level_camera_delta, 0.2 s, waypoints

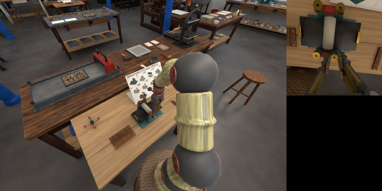R 104 744 521, 0 100 0, 67 0 74, 22. Base. Head -29 48. Camera 898, 0 75 66, 100 0 0

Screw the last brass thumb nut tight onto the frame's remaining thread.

R501500499500551499510 B500500500
